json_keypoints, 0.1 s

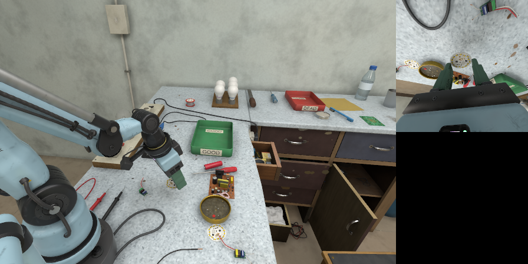R 277 30 68, 31 -1 -95, 4 100 0, 46. Camera 54 -368 490, 52 68 -51, 80 -60 0
{"arm": {"points": [240.2, 31.6, 182.1, 275.4, -3.1, 67.9, 278.3, 62.8, 67.8]}}

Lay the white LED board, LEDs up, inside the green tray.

{"arm": {"points": [268.0, 46.9, 186.1, 303.3, 13.0, 71.9, 306.1, 77.2, 71.8]}}
